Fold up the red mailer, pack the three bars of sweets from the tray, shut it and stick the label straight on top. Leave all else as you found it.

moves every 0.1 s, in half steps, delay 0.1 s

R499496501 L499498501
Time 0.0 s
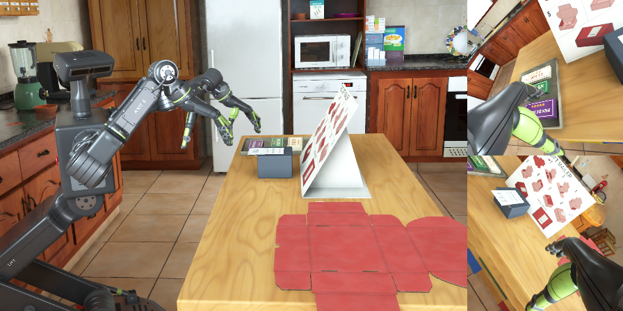C516 R477585593500600500596500528096t515488623i521606624m504606625r487607622l472604602e407588559 L503608717500600500404500470096t515512623i521394624m504394625r487393622l472396602e430582765

R499494501 L499496501
R497488503e503494500 L499488501e500490497
R497478503e504486499 L496478501e501480499
R499468501e503476500 L497468500e501470499
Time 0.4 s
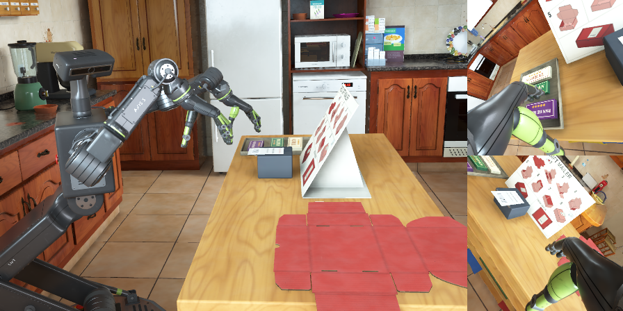C516 R477584593500600500596500528096t515488623i521606624m504606625r487607622l472604602e407587559 L503607717500600500404500471096t515512623i521394624m504394625r487393622l472396602e430582765

R500460503e503466500 L499462501e500462497
R500452503e496452501 L499452501e500456497
R499442501e490440501 L497444503e500450494
R496448501e496450501 L497450503e500454497
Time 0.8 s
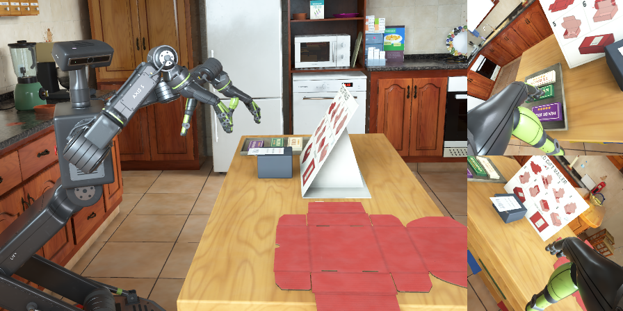C516 R477575593500600500596500528096t515488623i521606624m504606625r487607622l472604602e407579559 L503597717500600500404500471096t515512623i521394624m504394625r487393622l472396602e430574765

R497454503e500458500 L496456501e500458497
R499456501e500460500 L497458500e502460496
R499458501e501464499 L499458501e500460497
R499458501e503464500 L499458501e500460497
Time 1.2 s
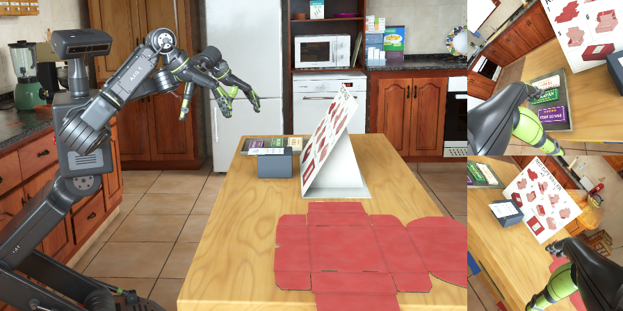C516 R477565593500600500596500528096t515488623i521606624m504606625r487607622l472604602e406567559 L503588717499600500404500471096t515512623i521394624m504394625r487393622l472396602e430564765

R497458503e501464499 L497458503e500460497
R497458503e501464499 L496460501e501462499
R497456503e503464500 L496458501e501460499
R499458501e503464500 L499458501e500458497
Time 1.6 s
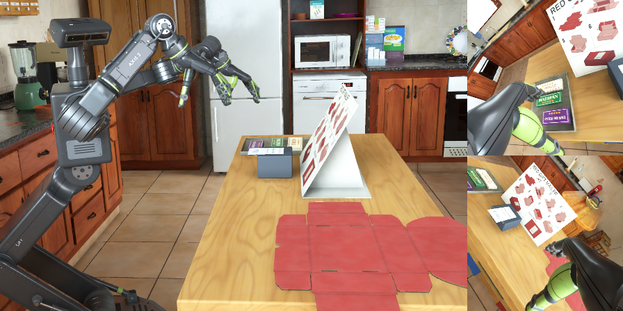C516 R477556593500600500596500528096t515488623i521606624m504606625r487607622l472604602e406559559 L503579717500600500404500471096t515512623i521394624m504394625r487393622l472396602e430555765

R497460500e503466500 L499460501e500460497
R497456500e500462500 L497458500e502460496
R497458503e501462499 L496458501e501462499
R497454503e500460500 L497454503e501458499
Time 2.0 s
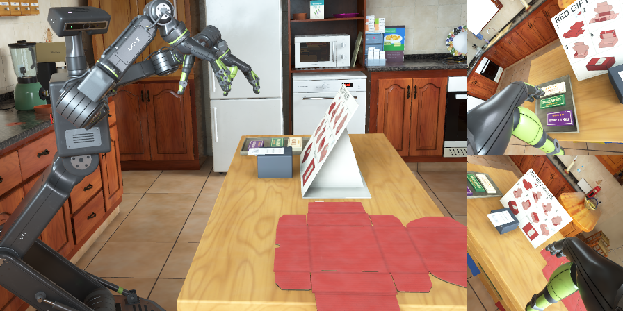C516 R477547593500600500596500528096t515488623i521606624m504606625r487607622l472604602e406550559 L503570717500600500404500471096t515512623i521394624m504394625r487393622l472396602e430546765

R497454503e503460500 L497454503e500456497
R497456503e503462500 L497458500e500458497
R496456501e501462499 L497458500e500460497
R497454500e500458500 L496454501e500456497
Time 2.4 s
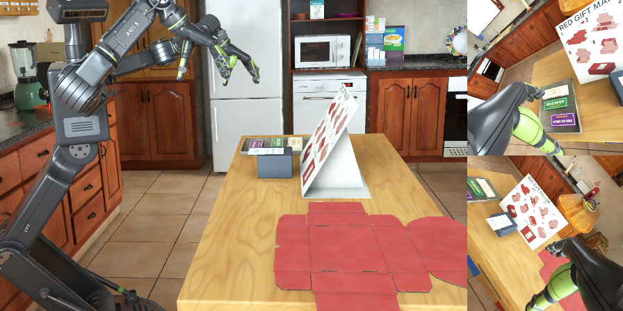C516 R477538593500600500596500528096t515488623i521606624m504606625r487607622l472604602e406541559 L503561717500600500404500471096t515512623i521394624m504394625r487393622l472396602e430537765

R499456501e503462500 L496458501e500460497
R497458503e503464500 L497460503e500462497
R496460501e501466499 L497460503e502462496
R496466501e506474497 L497464503e501464499
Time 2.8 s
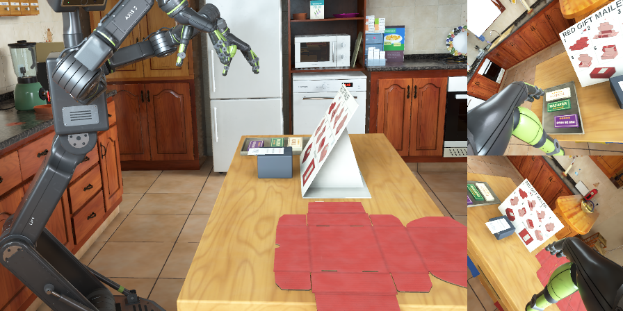C516 R477530593500600500596500528096t515488623i521606624m504606625r487607622l472604602e406532559 L503553717499600500404500471096t515512623i521394624m504394625r487393622l472396602e430528765

R497474503e513488499 L496474501e503472500
R497484503e510496499 L497486500e501484499
hold
hold
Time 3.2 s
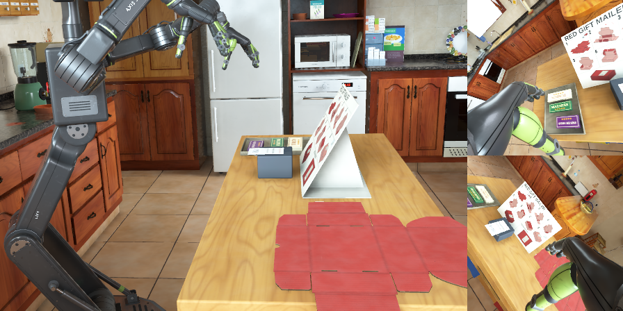C516 R478525593500600500596500528096t515488623i521606624m504606625r487607622l472604602e408529559 L503548717499600500404499471096t515512623i521394624m504394625r487393622l472396602e430522765

hold
hold
L497496503
hold
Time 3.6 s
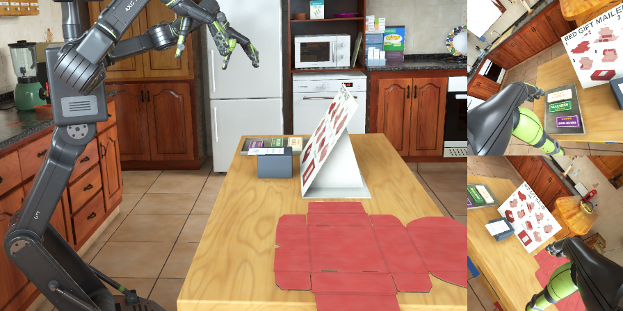C516 R477525593500600500596500528096t515488623i521606624m504606625r487607622l472604602e407529559 L503548717500600500404500471096t515512623i521394624m504394625r487393622l472396602e430522765

B500497499
B500492497
B500486496
B499482494
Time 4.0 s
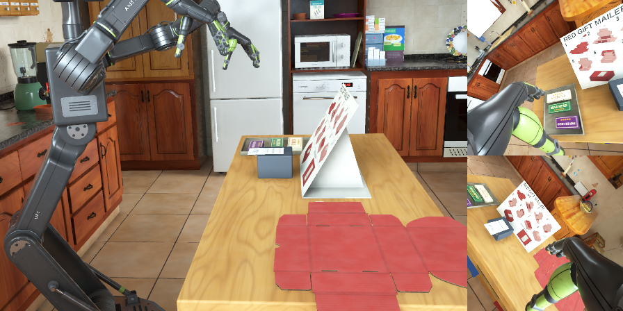C516 R477525591500600500596500527096t515488623i521606624m504606625r487607622l472604602e407529557 L504548715500600500404499471096t515512623i521394624m504394625r487393622l472396602e431522764

B499477493
B499473492
B499469491
B499465489
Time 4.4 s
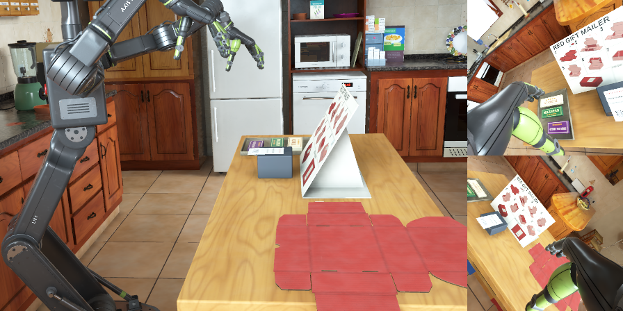C516 R478525580500600500597500526096t515488623i521606624m504606625r487607622l472604602e407529547 L507548703500600500404500473096t515512623i521394624m504394625r487393622l472396602e435522753

B499461487
B498457486
B498454486
B498451485
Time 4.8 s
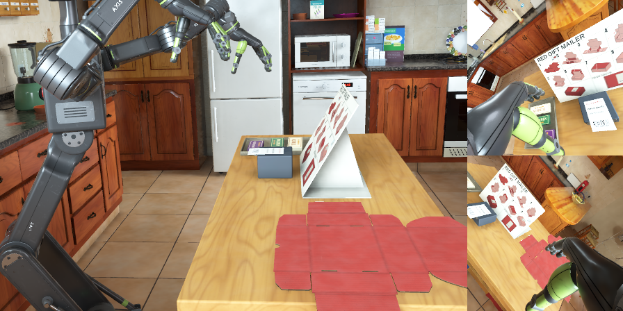C516 R478525556500600500598500522096t515488623i521606624m504606625r487607622l472604602e406529529 L512548679499600500403499477096t515512623i521394624m504394625r487393622l472396602e441522734

B498448484
B498446483
B498445483
B497443482
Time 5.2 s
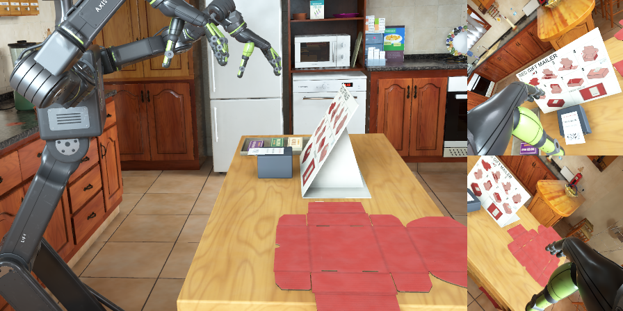C516 R477525528500600500599500517096t515488623i521606624m504606625r487607622l472604602e404529506 L517548649500600500402500482096t515512623i521394624m504394625r487393622l472396602e449522708

B497441482
B498441481
B498441481
B497441481
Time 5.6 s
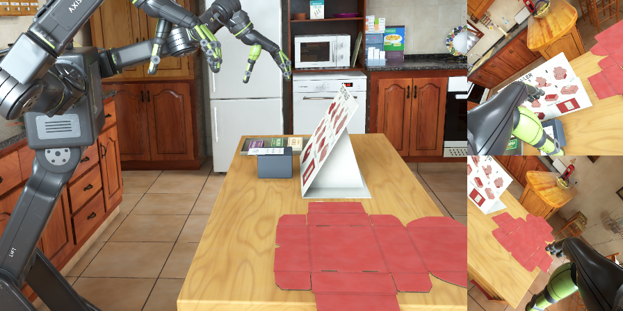C516 R474525497500600500599500511096t515488623i521606624m504606625r487607622l472604602e400529479 L521548615500600500401500487096t515512623i521394624m504394625r487393622l472396602e456522679

B497441482
B498442482
B498443482
B498445483
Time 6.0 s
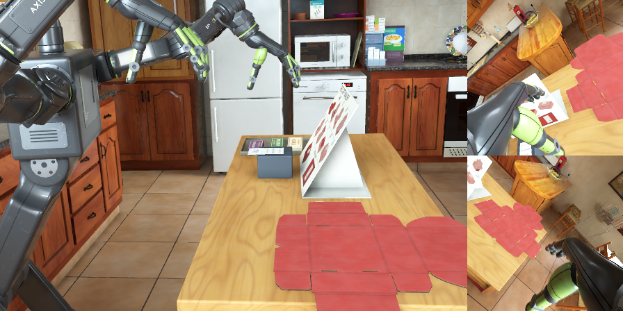C516 R470525467500600500600500506096t515488623i521606624m504606625r487607622l472604602e394528452 L523548582500600500400500493096t515512623i521394624m504394625r487393622l472396602e462522649

B498447484
B498449484
B498452485
B498455486
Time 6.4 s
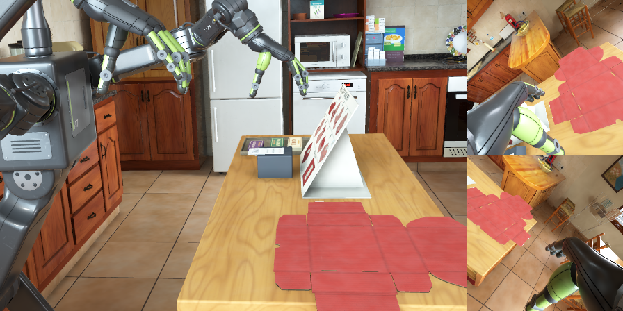C516 R464525439500600500600500501096t515488623i521606624m504606625r487607622l472604602e388528428 L523548552499600500400500498096t515512623i521394624m504394625r487393622l472396602e466522621

B498459487
B498463488
B499466489
B499470491
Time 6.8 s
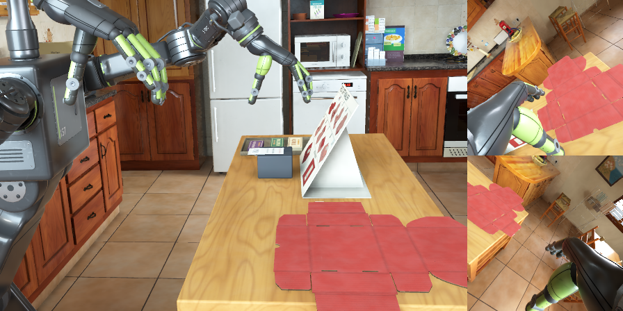C516 R459525419500600500600500497096t515488623i521606624m504606625r487607622l472604602e382528410 L522548529500600500400500502096t515512623i521394624m504394625r487393622l472396602e467522600

B499474492
B499479493
B500483495
B500488497
